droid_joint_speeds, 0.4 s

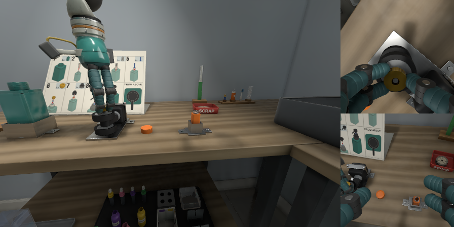R joints 116 30 -39 126 62 -106 157, 408 101 298, 57 49 -65, 65 -76 0, 60, tips 0 -39 145, 12 38 146, -12 39 146. L joints -38 118 66 124 103 -76 -63, 384 316 79, 1 0 -100, 40 92 1, 16, tips 0 17 145, 12 -16 147, -12 -16 146. Torso joints 378. Base. Head 24 17. Camera 180 38 148, 88 39 -29, 40 -91 0

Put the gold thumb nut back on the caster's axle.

[0.00, 0.00, 0.00, 0.00, 0.00, 0.00, 0.00, 0.53, 0.000, 0.000, 0.000, 0.000, 0.000, 0.000, 0.000, 0.000, 0.000, 0.07, 0.02, -0.07, 0.00, 0.02, 0.02, -2.01, 0.99, 0.000, 0.000, 0.000, 0.000, 0.003, -0.001, 0.000, 0.000, 0.000, 0.000, 0.000, 0.000, 0.000, 0.00, 0.00]
